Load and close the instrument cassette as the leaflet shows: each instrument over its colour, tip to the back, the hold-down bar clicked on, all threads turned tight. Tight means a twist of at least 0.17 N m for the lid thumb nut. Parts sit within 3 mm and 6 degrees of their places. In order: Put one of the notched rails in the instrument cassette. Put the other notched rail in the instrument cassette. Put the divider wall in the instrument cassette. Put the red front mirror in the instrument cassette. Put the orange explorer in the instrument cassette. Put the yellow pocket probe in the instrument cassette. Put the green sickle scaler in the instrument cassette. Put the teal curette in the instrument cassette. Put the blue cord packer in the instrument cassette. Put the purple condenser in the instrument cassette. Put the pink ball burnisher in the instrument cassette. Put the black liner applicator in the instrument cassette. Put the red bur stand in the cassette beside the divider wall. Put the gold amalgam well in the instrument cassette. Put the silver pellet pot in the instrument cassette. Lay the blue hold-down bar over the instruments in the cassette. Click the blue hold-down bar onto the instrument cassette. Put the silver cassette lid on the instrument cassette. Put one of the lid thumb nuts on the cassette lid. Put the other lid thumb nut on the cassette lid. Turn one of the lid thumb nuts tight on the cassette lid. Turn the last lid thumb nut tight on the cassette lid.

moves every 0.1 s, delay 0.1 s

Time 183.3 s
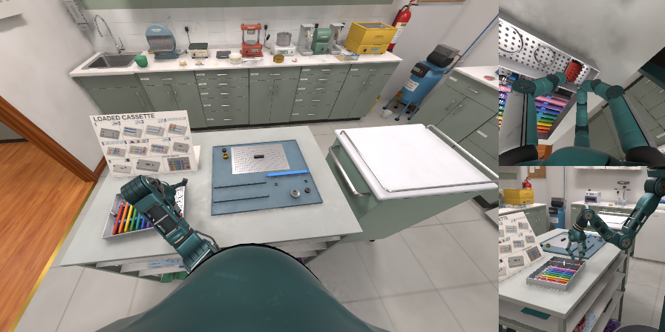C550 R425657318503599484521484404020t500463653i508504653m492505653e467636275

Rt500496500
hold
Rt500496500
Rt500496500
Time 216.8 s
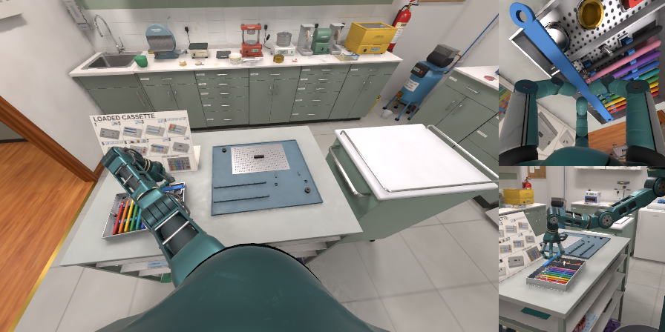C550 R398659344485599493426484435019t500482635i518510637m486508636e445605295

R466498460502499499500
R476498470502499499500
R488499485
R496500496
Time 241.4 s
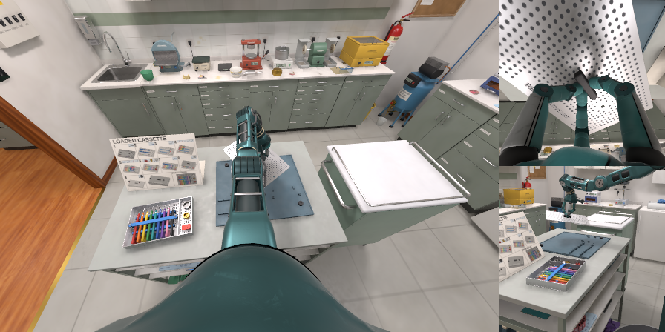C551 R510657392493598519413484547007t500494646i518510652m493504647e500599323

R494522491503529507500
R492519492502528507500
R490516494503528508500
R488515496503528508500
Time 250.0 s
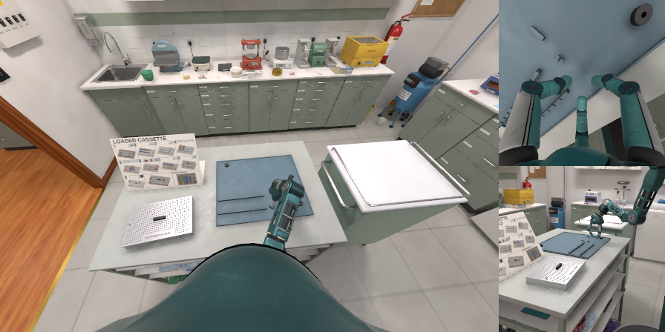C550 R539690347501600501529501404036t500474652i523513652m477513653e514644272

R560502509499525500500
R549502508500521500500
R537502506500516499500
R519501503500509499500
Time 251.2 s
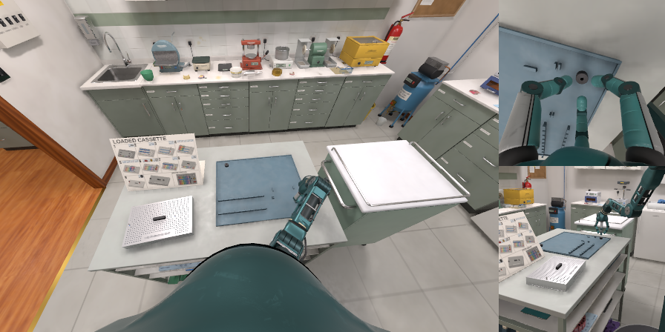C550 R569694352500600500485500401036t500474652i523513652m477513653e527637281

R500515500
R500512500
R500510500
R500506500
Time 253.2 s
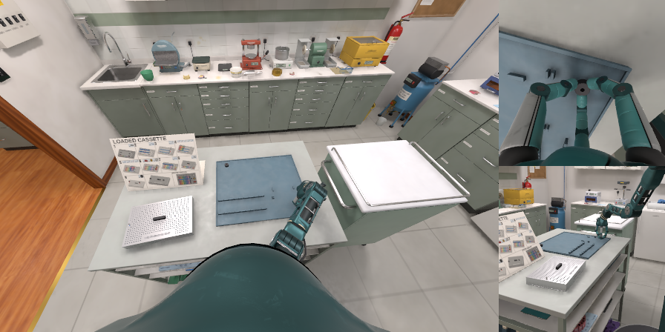C550 R569701352500600500485500401018t500484652i516509652m485509652e528636281

R499471500
R493469499500498500500
R483475498500494500500
R464486496500487500500
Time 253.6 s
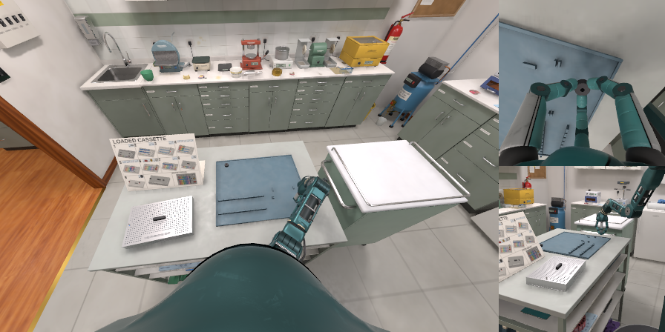C550 R567690351500600500488500401018t500484652i516509652m485509652e527637281

R447496494500482501500
R439500492499479501500
R438500492499478500500
R439500492500478500500
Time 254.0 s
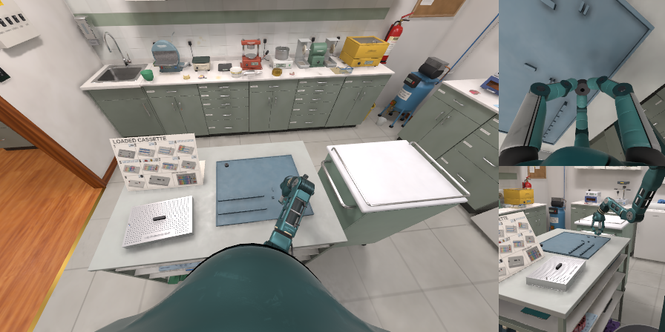C550 R545688349500600500515500401018t500484652i516509652m485509652e518642275

R439500492500479501500
R439501492499479501500
R439501493499479501500
R439500493500479501500
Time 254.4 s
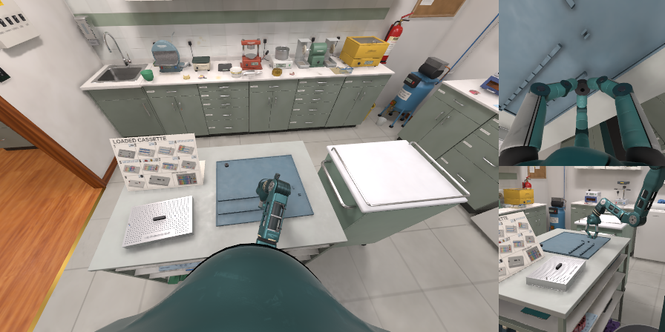C550 R514688345501600500549499413018t500484652i516509652m485509652e506646268

R438500493500479501500
R438500492500478501500
R439500492500478501500
R439500493500479501500
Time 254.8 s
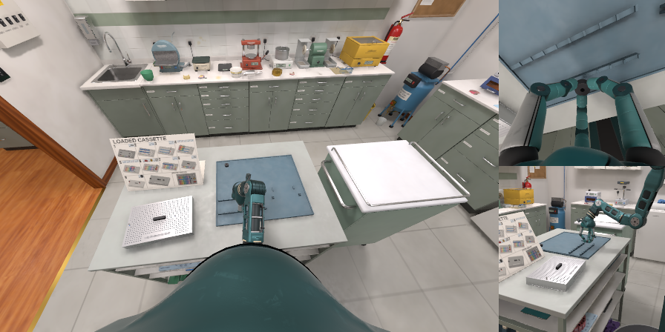C550 R487688342501600500575500434018t500484652i516509652m485509652e501647266

R439500493500479501500
R439500493499479501500
R439500493499479501500
R439499493500479501500
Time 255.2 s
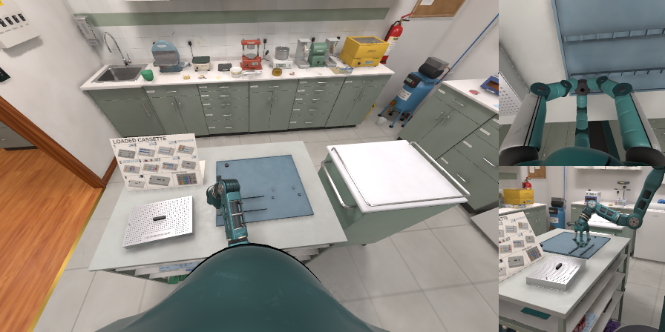C550 R460688339501600500592499461018t500484652i516509652m485509652e494645270

R439499493500479501500
R439500493500479501500
R439500493500479501500
R439499493500479501500
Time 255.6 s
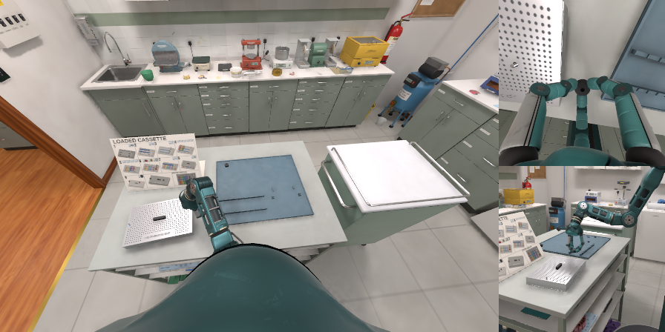C550 R437688336501600500599499488018t500484652i516509652m485509652e486642275

R441499493500479501500
R451499494500483501500
R463499496500488501500
R481499498500493501500
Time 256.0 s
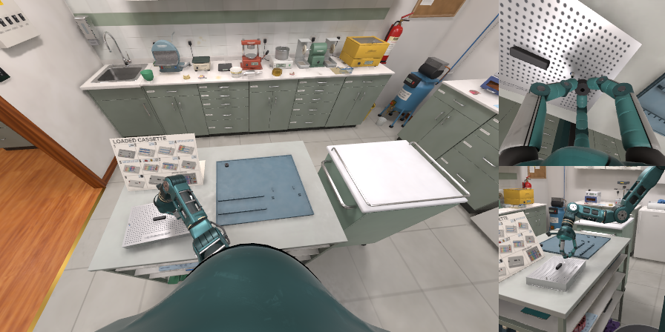C550 R412688333501600500598499518018t500484652i516509652m485509652e470633284

R495499499
hold
R501500500
R500501501
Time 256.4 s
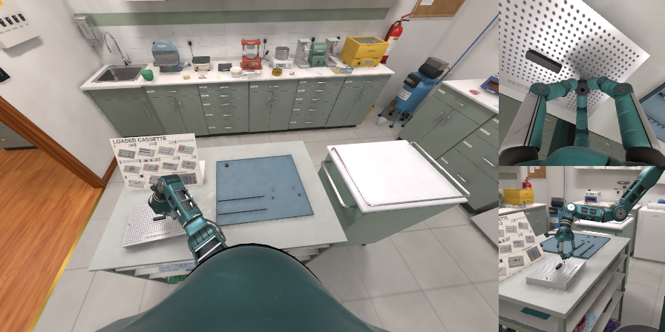C550 R410688333500600500598500521018t500484652i516509652m485509652e469632285

R500505501499501500500
R499508501
R500507500
R500504500
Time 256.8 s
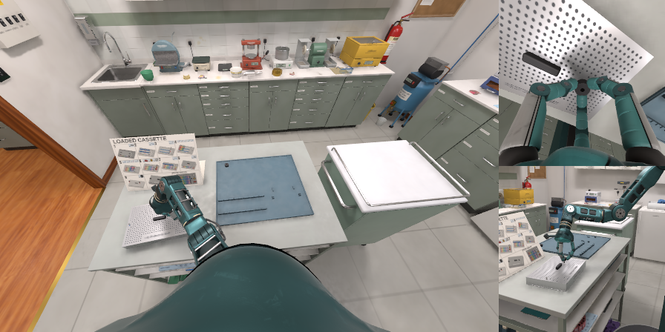C550 R410690333500600499598500520018t500484652i516509652m485509652e469632285

R500504500
R500504500
R500504500
R500504500
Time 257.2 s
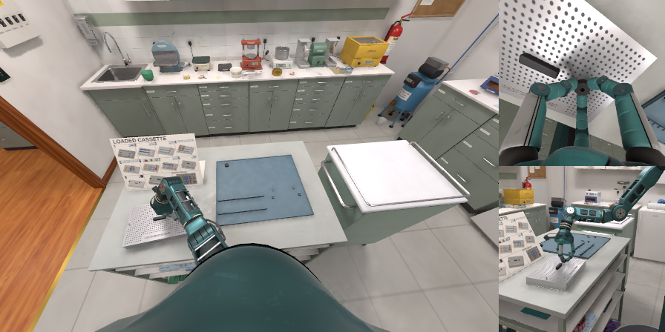C550 R410692333500600499598500520018t500484652i516509652m485509652e468632285

hold
R500501500
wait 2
Rt500507497i490494495m510495495
Rt500500501i499500500m501500500
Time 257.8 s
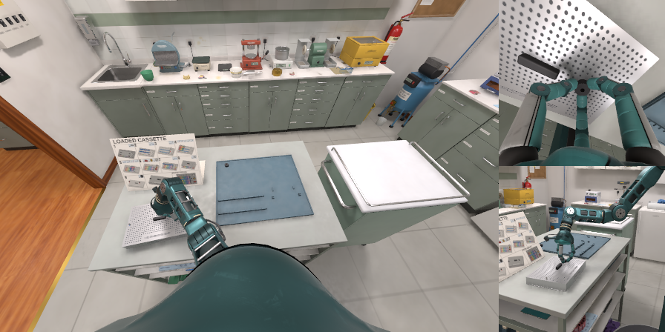C550 R410693333500600499598500520020t500482653i516509652m484509652e468632285

Rt500499500i501500500m499500500
Rt500498500i501501500m499501500
Rt500498499i502501500m499501500
Rt500498500i502501500m498501500
Rt500497500i503502500m497502500
Ri502501500
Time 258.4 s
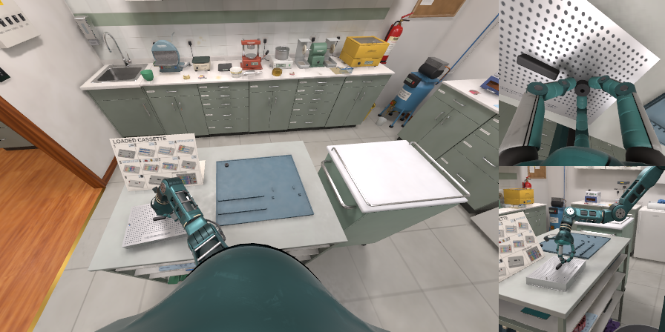C550 R410693333500600499598500520026t500480652i519511652m482511652e469632285

Rt500498500
Rt500498500
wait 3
R500493500t500497500i503502500m497502500
R501487501
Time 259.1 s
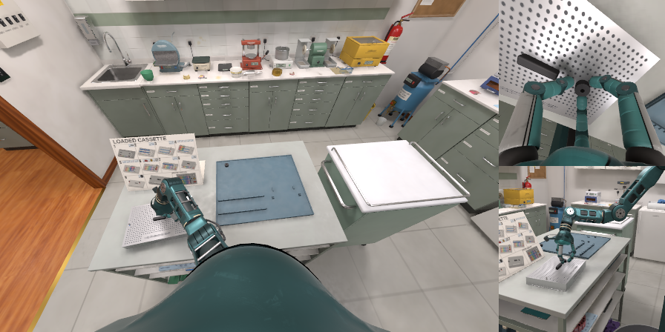C550 R410693333500600499598500520030t500477652i520512652m480512653e469632285

R506482508500504500500m498501500
R512479517500508500500
R519472530501513501500
R525466539501518502500
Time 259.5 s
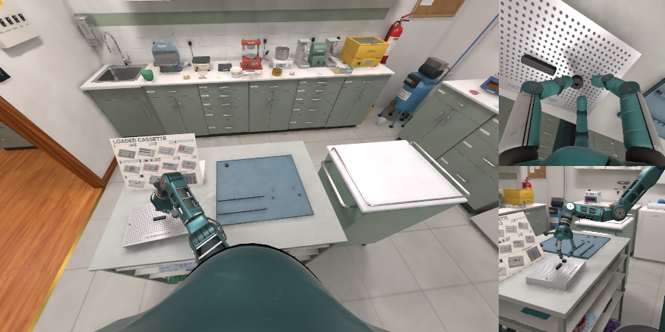C550 R413686337500600499599500514036t500474652i523513652m477513653e470632287

R528463543501520502500
R529464543501520502500
R528463544502521502500
R528463543502521502500
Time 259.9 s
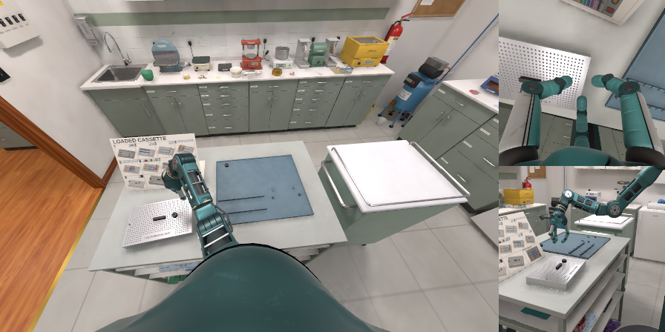C550 R426668357496600502598504481036t500474652i523513652m477513653e475627297

R528463543501520502500
R528464543501520502500
R528464543502520501500
R528463543502520501500
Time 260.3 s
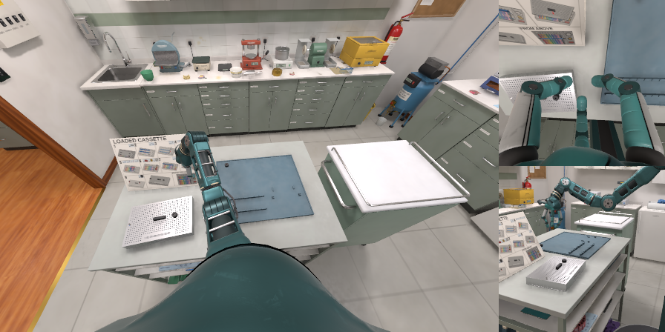C550 R437654373494600505589507456036t500474652i523513652m477513653e478620305

R528462543502520502500
R528463542502520502500
R528463542502520502500
R528463543502521502500
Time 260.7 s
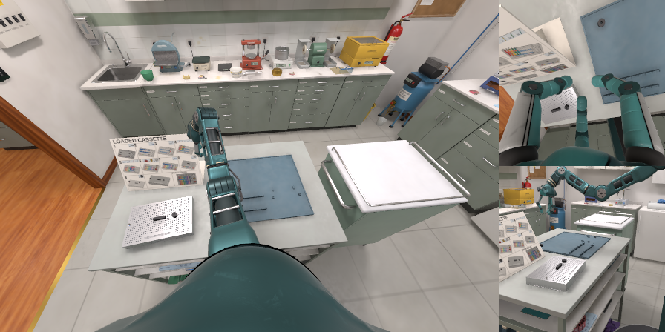C550 R451636395493599509569511428036t500474652i523513652m477513653e482603319

R528463543502521502500
R527464541502519502500
R522470535502516501500
R516477526502512501500
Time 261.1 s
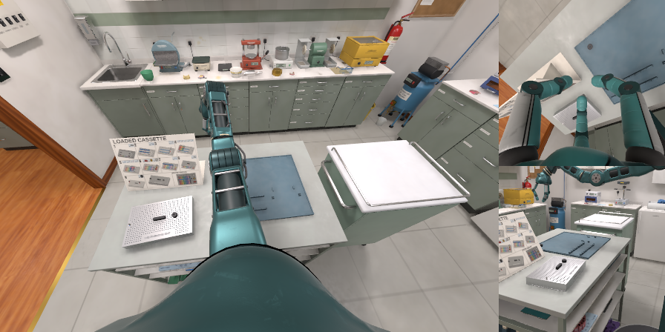C550 R461622411493599512547514413036t500474652i523513652m477513653e485586326

R508488514501507500500
hold
R499500501501500500500
hold
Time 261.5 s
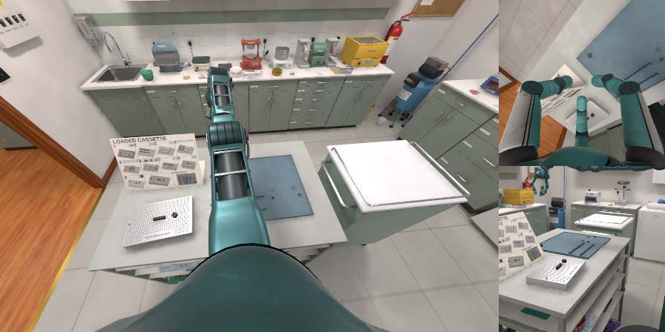C550 R466615418494599514536515408036t500474652i523513652m477513653e486570329

hold
hold
R500502499
R500506499e500508500
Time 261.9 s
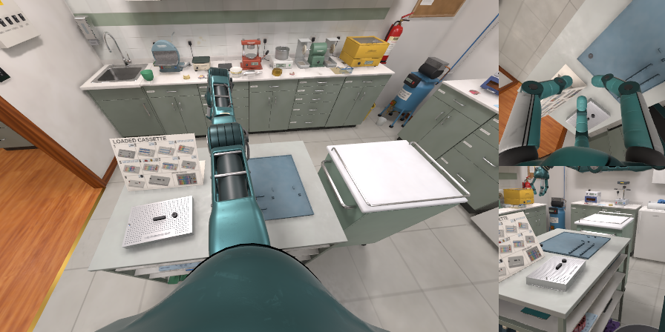C550 R466616418494599515536516408036t500474652i523513652m477513653e487572329

R500510500e500511500
R500513500e500514500
R500517500e500516500
R500521500e500518500
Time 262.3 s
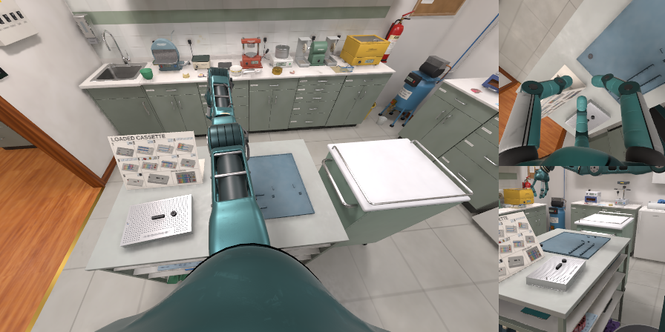C550 R466616418494599515536516408036t500474652i523513652m477513653e487572329

R500520500e500518500
R500518500e500518500
R500517500e500518500
R500518500e500518500
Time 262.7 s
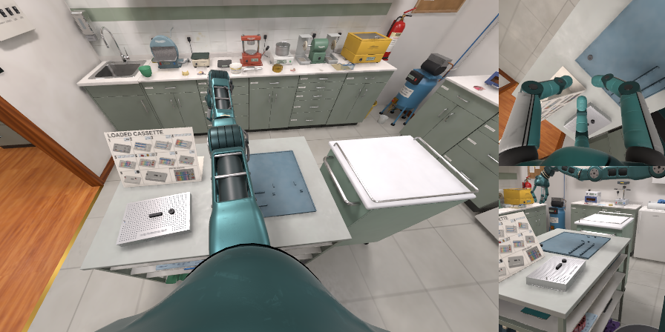C550 R466617418494599515536516408036t500474652i523513652m477513653e487573329

R500519500e500519500
R500520500e500520500
R500519500e500519500
R500518500e500518500
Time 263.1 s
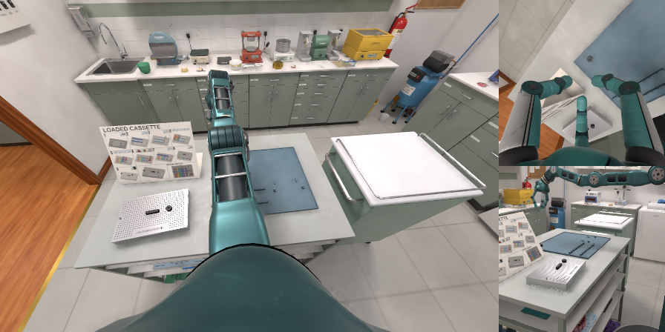C550 R466617418494599515536516408036t500474652i523513652m477513653e487573329

R500517500e500518500
R500519500e500520500
R500522500e500522500
R500523500e500523500
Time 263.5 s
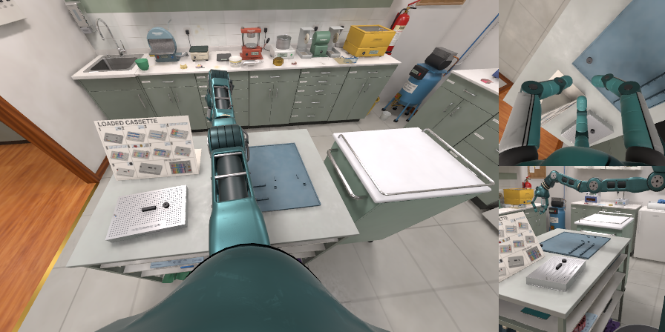C550 R466617418494599515536516408036t500474652i523513652m477513653e487574329

R500522500e500522500
R500520500e500521500
R500521500e500521500
R500522500e500522500
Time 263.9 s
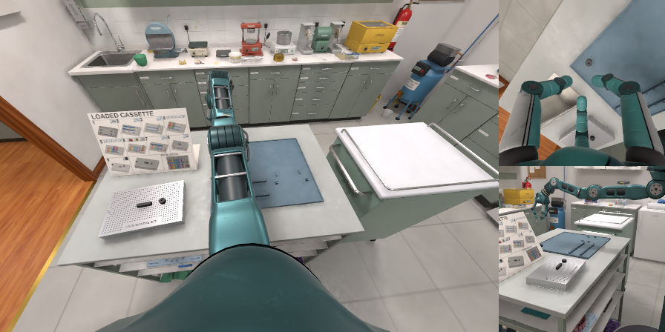C550 R466617418494599515536516408036t500474652i523513652m477513653e487574329

R500522500e500523500
R500522500e500523500
R500523500e500523500
R500522500e500522500
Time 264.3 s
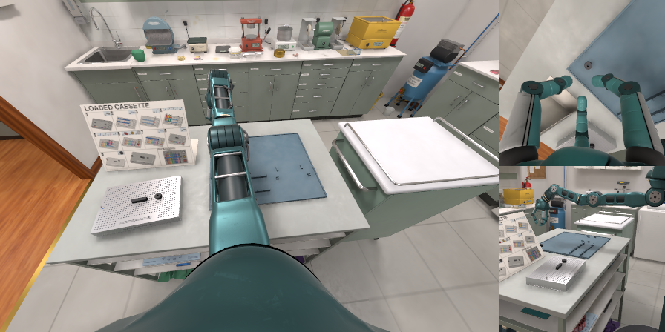C550 R466617418494599515536516408036t500474652i523513652m477513653e487573329

R500522500e500523500
R500522500e500523500
R500522500e500523500
R500523500e500523500
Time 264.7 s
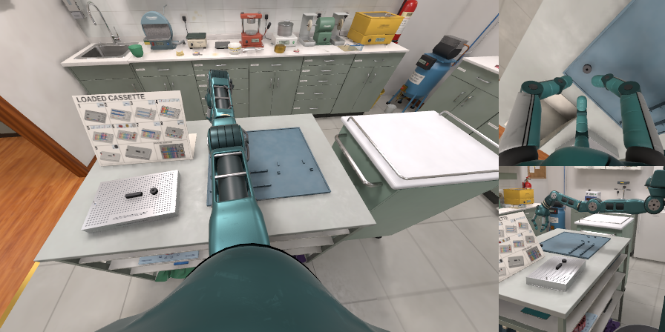C550 R466617418494599515536516408036t500474652i523513652m477513653e487574329

R500522500e500522500
R500522500e500522500
R500520500e500522500
R500517500e500520500
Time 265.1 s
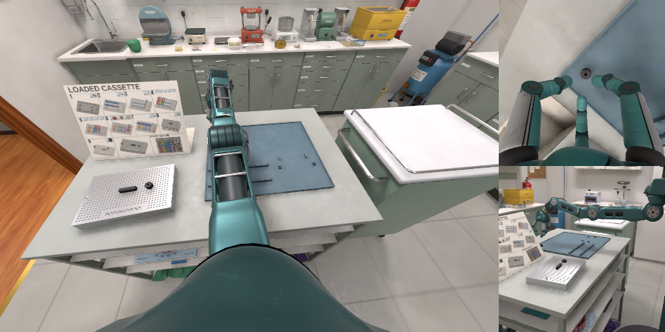C550 R466617418494599515536516408036t500474652i523513652m477513653e487573329

R500513500e500515500
R500509500
R500505499
hold
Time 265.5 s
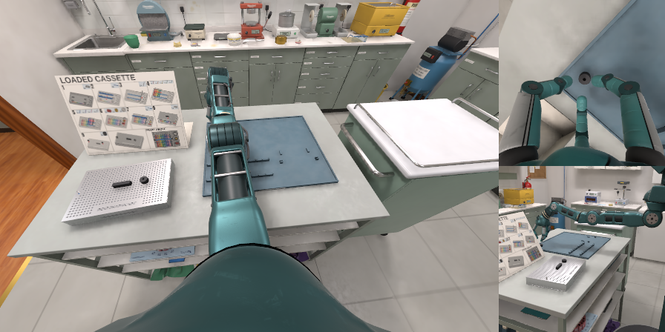C551 R466615418494599515536516408036t500474652i523513652m477513653e487572329

hold
hold
R501509500
R501517500
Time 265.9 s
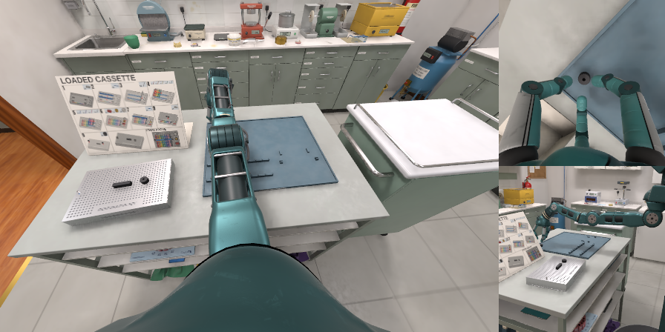C550 R466616418494599515536516408036t500474652i523513652m477513653e487573329

R500519500
R500515500
R500512500
R500510500
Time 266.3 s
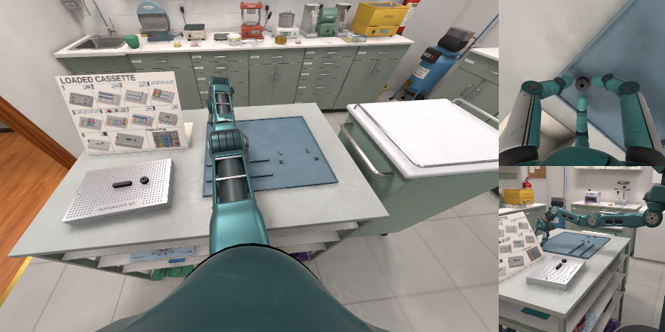C550 R466623418494599514536516408036t500474652i523513652m477513653e487577328

R500506500
R500503500
hold
hold
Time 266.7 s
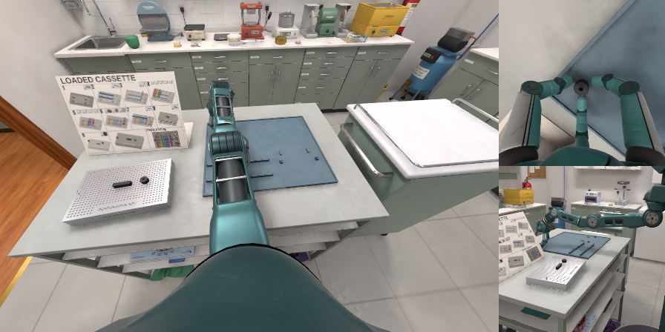C550 R466625418494599515536516408036t500474652i523513652m477513652e487577329

Rt500505500i496498500m504498500
hold
Rm504497500
Rt500505500i496497500m505497500
Ri496498500
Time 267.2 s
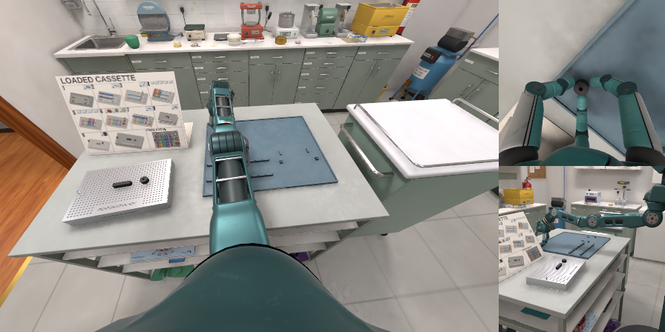C550 R466626418494599515536516408029t500478652i520512652m480511653e487577329

Rt500505500i496498500m505497500
Rt500500501i496497500m505497500
Rt500499500i498499500m501500500
Rt500506497i492496496m509495495
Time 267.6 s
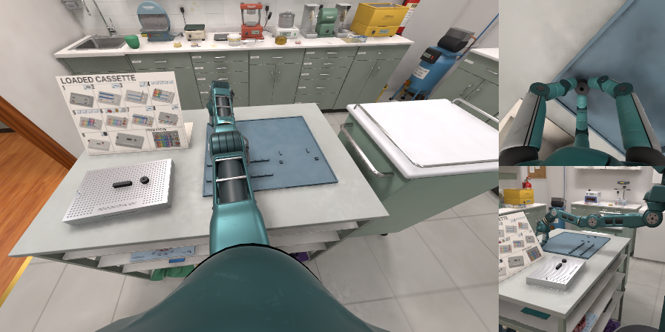C550 R466625418494599515536516408022t500481653i517510653m483510654e487577329

Rt500514493i486492491m516491490
Rt500518491i480488487m521488487
Ri481489489
Ri482489490
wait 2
R500499500
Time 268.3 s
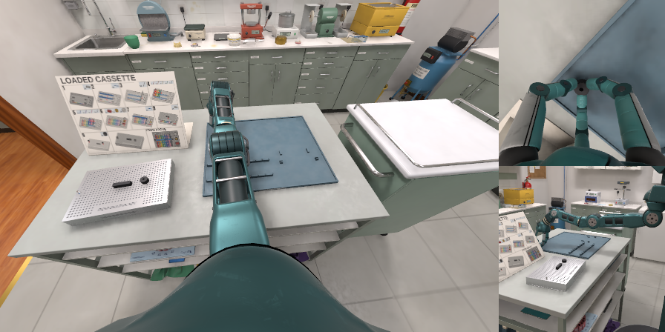C550 R466626418494599515536516408018t500483652i515509652m485509652e487578328

R500496500
R500492500e500495500
R500487500e500489500
R500484500e500485500
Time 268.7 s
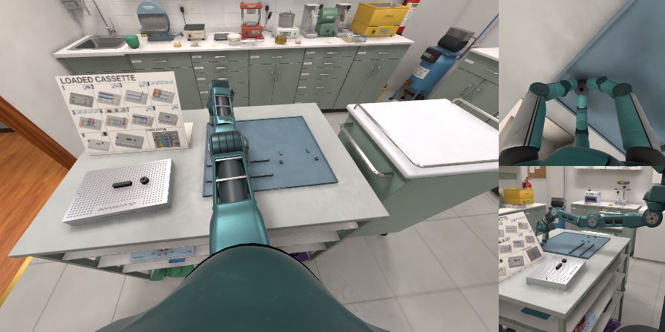C551 R466625418494599514536516408018t500483652i515509652m485509652e487577328

R500481500m519488489e500483500
R500480500e500483500
R500481500i483489489m518488489e500484500
R500484500i483489489m518488489e500484499
